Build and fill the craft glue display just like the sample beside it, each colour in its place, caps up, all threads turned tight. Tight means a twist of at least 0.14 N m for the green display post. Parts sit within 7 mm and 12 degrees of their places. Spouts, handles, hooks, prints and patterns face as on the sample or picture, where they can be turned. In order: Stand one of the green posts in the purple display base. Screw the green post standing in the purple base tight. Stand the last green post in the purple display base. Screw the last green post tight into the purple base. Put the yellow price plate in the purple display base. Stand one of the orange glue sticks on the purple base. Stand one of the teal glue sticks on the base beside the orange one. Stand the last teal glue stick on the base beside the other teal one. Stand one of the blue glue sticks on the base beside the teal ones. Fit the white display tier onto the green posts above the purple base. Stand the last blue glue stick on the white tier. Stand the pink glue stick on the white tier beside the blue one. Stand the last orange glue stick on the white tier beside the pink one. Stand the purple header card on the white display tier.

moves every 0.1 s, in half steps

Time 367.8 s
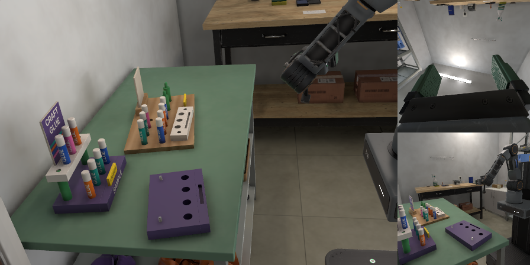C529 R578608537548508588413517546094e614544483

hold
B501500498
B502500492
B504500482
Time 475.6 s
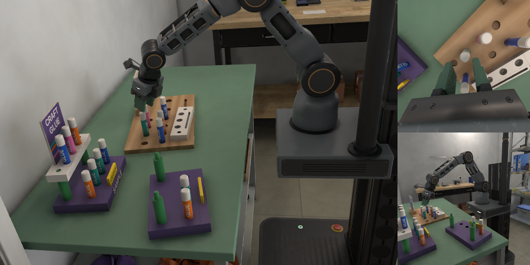C529 R439641545467592520553500585033e532555533

R494514510
R499504502
hold
hold
R496516501
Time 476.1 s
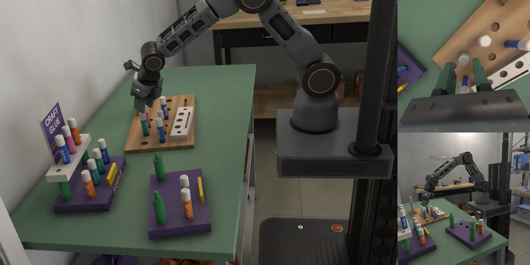C529 R439642546467592521554500584033e531556533

R493534504
R489550507
R487554507
R489546507
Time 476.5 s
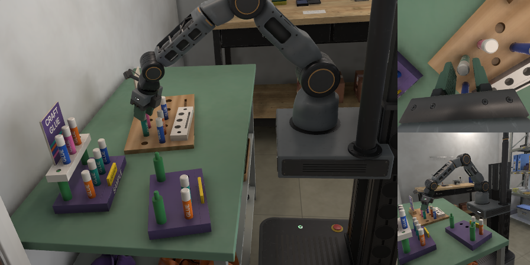C529 R437651547467592521554500584033e525561534

R493534504500500500484
R497518503
hold
hold
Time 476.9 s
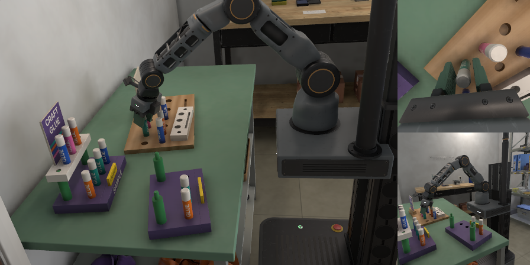C529 R436656547467592521554500584033e523563534

hold
hold
hold
hold
R502496500
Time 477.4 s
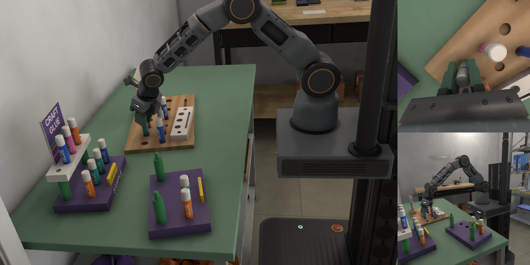C529 R436656547467592521554500584020e523563534

R500484500
R500468500
R501444496500498500500
R506420488500492500500
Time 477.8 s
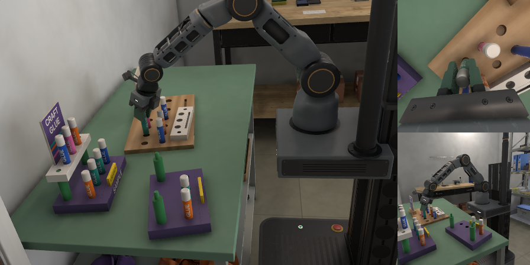C529 R436649547467592521553500585020e526560534

R516406463500474500500
R526406436500456500500
R536424407500438500500
R544446389500426498500
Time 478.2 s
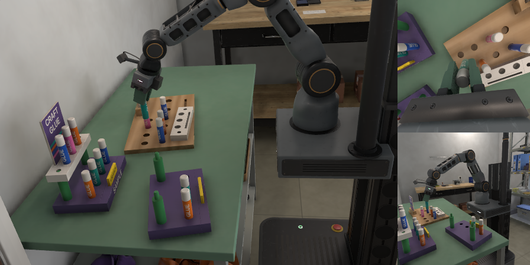C529 R441630534462592510526500597020e538551531

R549466378500418498500
R553478375500416500500
R555492374498414500500
R557506374498414499500
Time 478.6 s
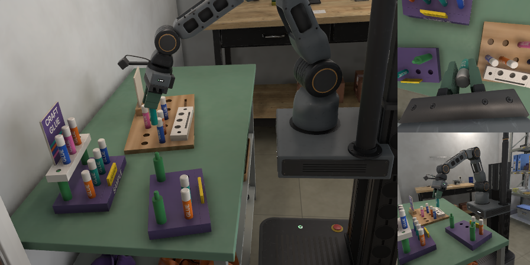C529 R452625508463592487466499594020e549547528

R555522374498414499500
R555532376500416498500
R554544381500418498500
R553552385498422499500
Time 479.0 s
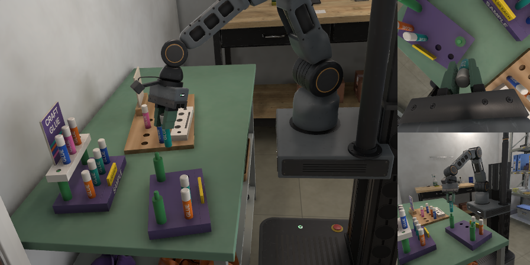C529 R464631482478592468418500557020e548547522

R549558394498426500500
R544558408498434500500
R534552435500454498500
R520544461500472498500
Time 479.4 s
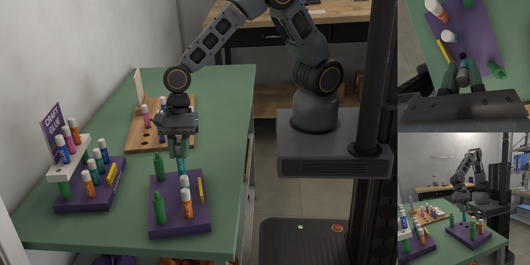C529 R474642463495592461401500514020e542552515

R508532482
R503520495
R502508501500500500500
hold
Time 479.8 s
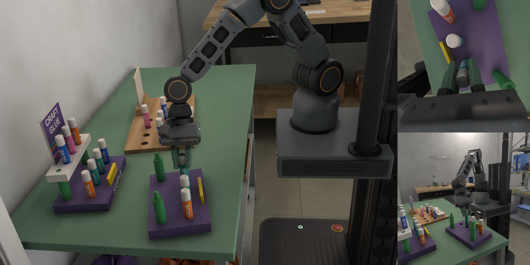C529 R475647461497592461400501509020e539554513

R498500500
hold
hold
R500504500
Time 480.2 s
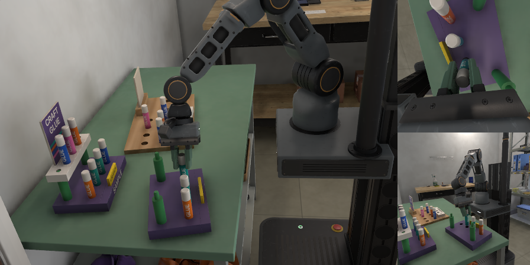C529 R475647461497592461400501509020e539554513

R498510499
R498512499
R500510500
R500510500
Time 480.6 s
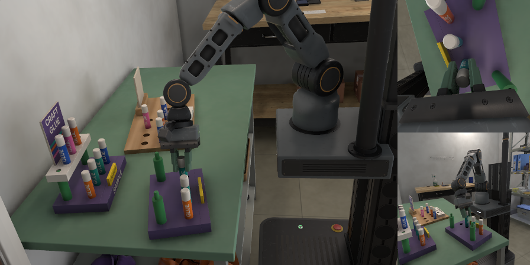C529 R475649461497592461400501509020e538554512

R500510500
R500510500
R500510500
R500510500
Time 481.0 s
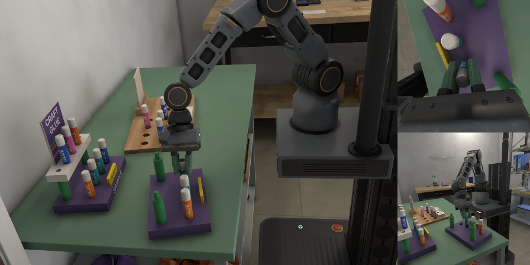C529 R475651461497592461400501509020e537555512

R500510500
R500510500
R500510500
R500510500
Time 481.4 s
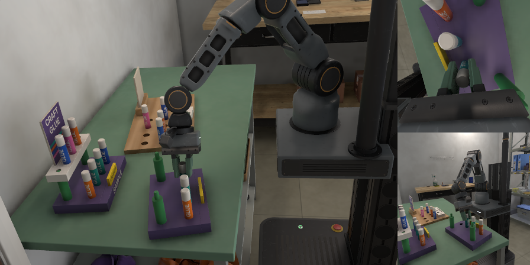C529 R475653461497592461400501509020e536556511

R500510500
hold
R500506500
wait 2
R500500500
hold
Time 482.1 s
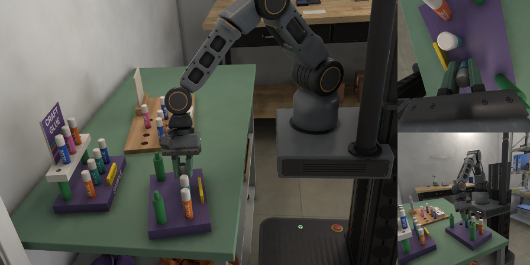C529 R475654461497592461400500509020e536556511

hold
hold
R500500500500500500510
hold
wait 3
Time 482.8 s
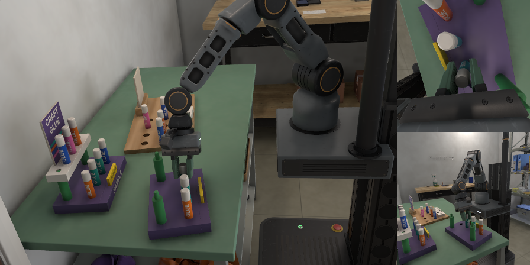C529 R475654461497592461400500509028e536556511

hold
R500498500
R499484504
R501468512500502500500
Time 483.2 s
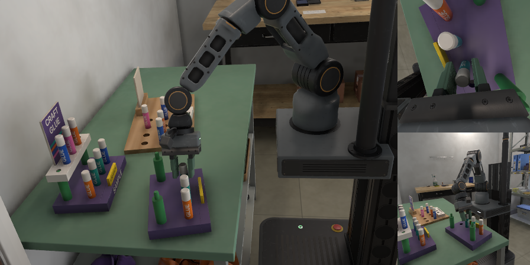C529 R475653461497592461400501509030e537556511

R504444536500512500500
R506430562500522500500
R509440592500538500500
R510466615502552500503
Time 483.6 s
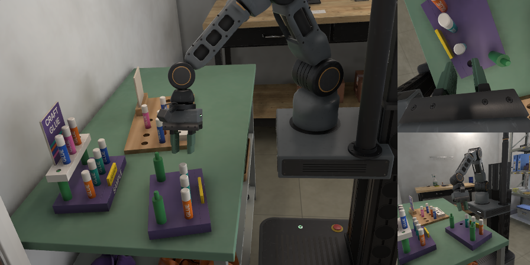C529 R476640473490592461403500525030e547548520

R505486626502562500500
R496494630502568500500
R479498630501570498500
R463498630501570498500
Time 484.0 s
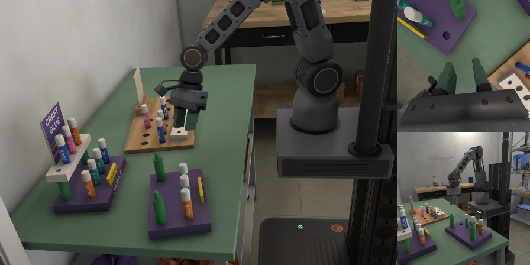C529 R474638501474592471426501567033e556544528

R445500624502568500500
R433500616502566500500
R430504603502562500500
R432512588502554500500
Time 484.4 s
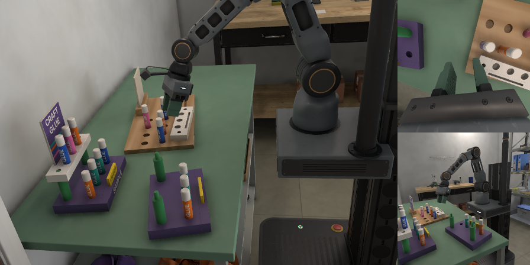C529 R461638525465592486465501594033e551546532

R450520559502536500500
R468526532502518500500
R486518511502508500500
hold
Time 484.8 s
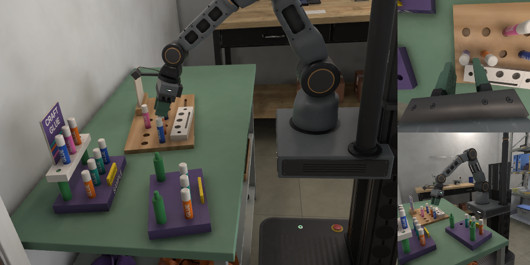C529 R454642534463593493482501598033e543549534

hold
R496516499
R492532500
R487548499
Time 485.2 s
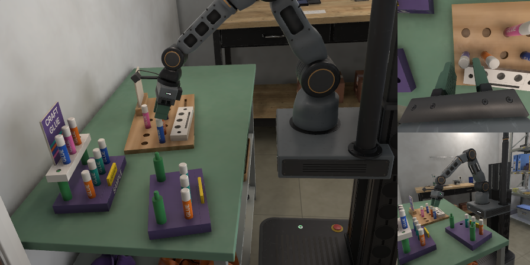C529 R453645533463593493483500598033e541550534

R487554497
R489548498500500502500
R492534500500500502484
R496516499
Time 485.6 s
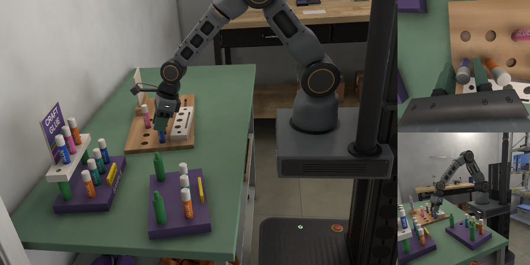C529 R451655533463593494483500598033e534554534

hold
hold
hold
hold
R500498500
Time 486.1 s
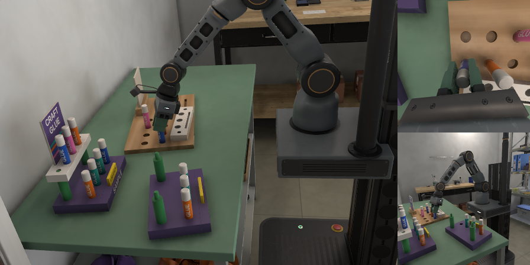C529 R451656533463593494483500598020e534554534

R500486502
R501470498
R507460484500494500500
R512458464500486500500
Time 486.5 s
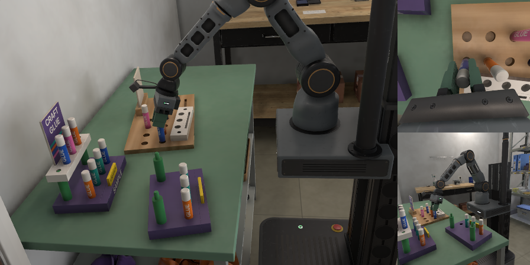C529 R451650532463593493481500598020e537552533

R525464432500474500500
R536472401500462500500
R543484383500454498500
R544490379500452498500
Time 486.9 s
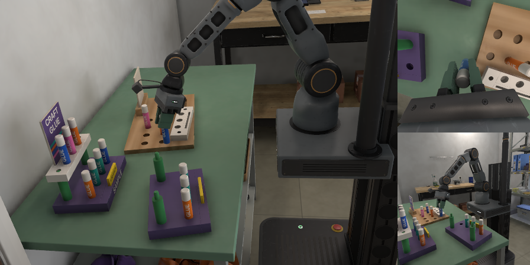C529 R458644513466593484457500590020e544549528

R546492378498452500500
R546492378498452500500
R544496383500454500500
R540502392500458500500
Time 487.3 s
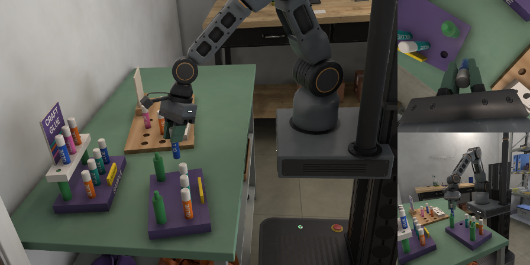C529 R468643487473593474429499570020e547548522

R532512419498468499500
R519520448498478499500
R507520476
R502514491
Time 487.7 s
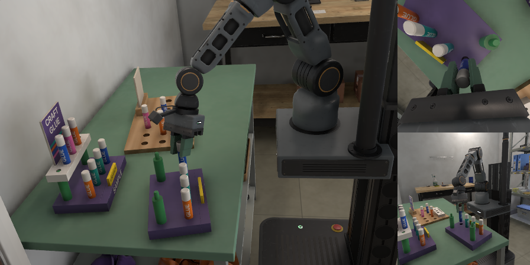C529 R473646475478593469418500557020e546549518

hold
hold
hold
R500502500
R500506500
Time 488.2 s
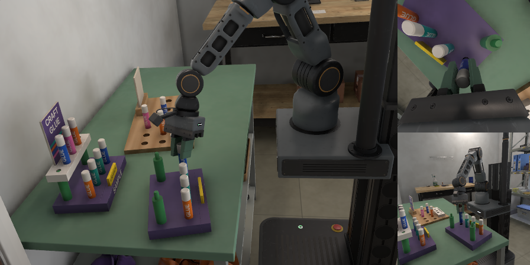C529 R473647475479593469418500557020e545549518

R500510500
R500512500
R500512500
R500510500
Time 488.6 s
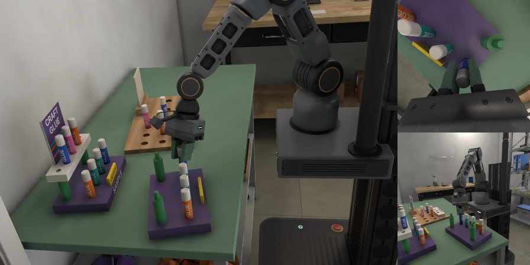C529 R473649475478593469418500557020e544550517

R500510500
R500510500
R500510500
R500510500
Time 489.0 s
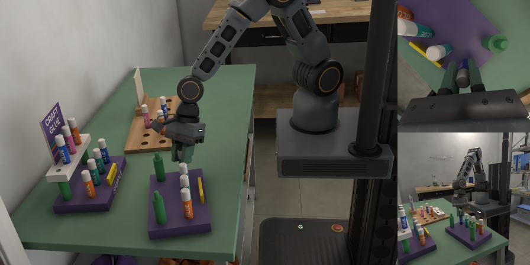C529 R473651474479593469418500557020e543551517

R500510500
R500510500
R500510500
R500510500
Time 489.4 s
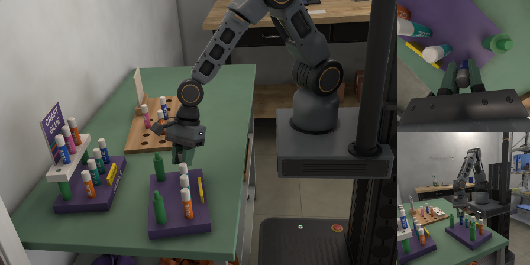C529 R473654474479593469418500557020e542551516

R500508500
R500506500
hold
hold
R500500500
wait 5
R500500500500500500510
hold
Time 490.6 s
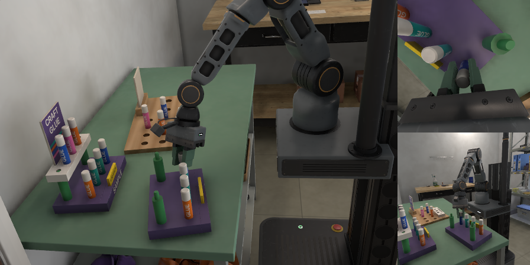C529 R473654474479593469418500557020e542551516

hold
hold
hold
hold
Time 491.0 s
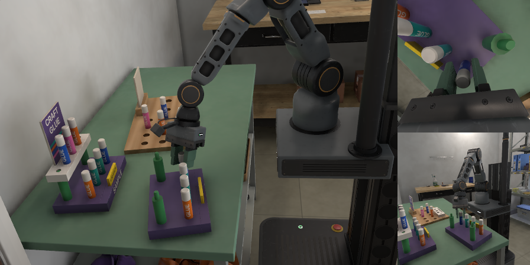C529 R473654474479593469418500557030e542551516

R500490502
R501472504
R508446515
R514422532501496498500
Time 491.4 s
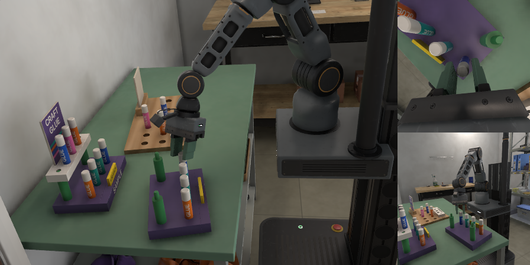C529 R473648476478593469418500557030e545549518

R522424559505492497500
R529452590511486493500
R532488612513482493539
R531516622515478492500
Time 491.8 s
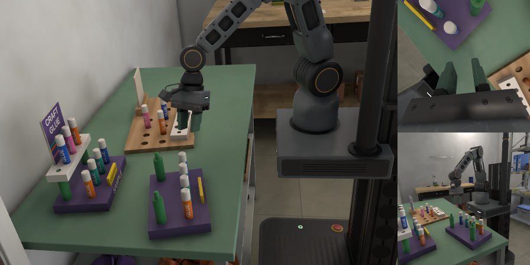C529 R479638496485595474412500548030e556544526

R523532624515476492500
R513538626517476492500
R501538629517476492500
R487538628519476493500
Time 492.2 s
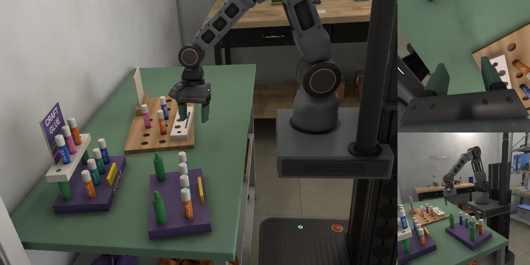C529 R481645523494598483405500531064e553545531

R474536627519476493500
R463536624518478496500
R456538617516478496500
R453544607516480496500
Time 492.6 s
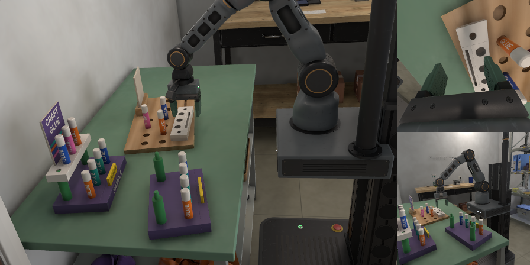C529 R473653549499600494401500515069e541550538

R462544585514484499500
R477540551510490500500
R489530523
R496516509502498501500
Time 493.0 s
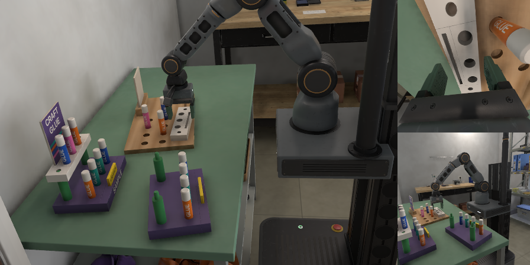C529 R468660558500600499400500509069e532556543

hold
R500500500
hold
R500510500
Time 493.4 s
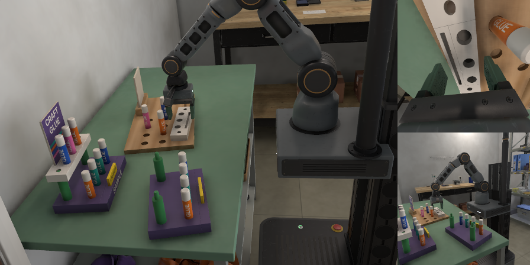C529 R468660558499600500400499509069e532556543

R500524500
R500534498
R500534498
R500526500500500500481
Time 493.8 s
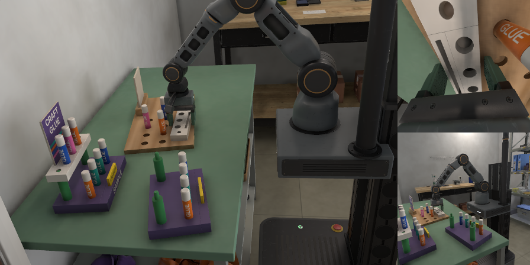C529 R468667558500600500400500509069e529558544

hold
hold
hold
hold
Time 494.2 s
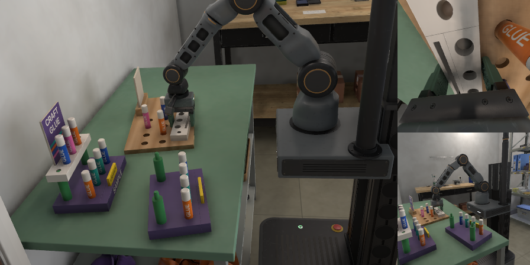C529 R468668558500600500400500509057e528559544

hold
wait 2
R500496500
R500492500
R503478493500504500500
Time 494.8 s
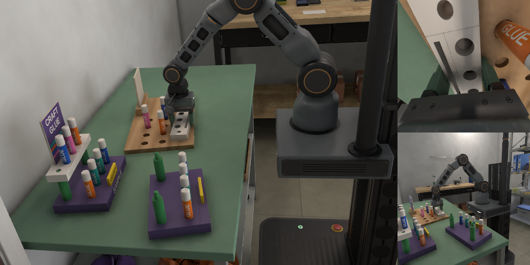C529 R468667558500600500400500509055e529559544

R504458481500516500500
R509444459500536500500
R513442431500560500500
R517446408500580500500
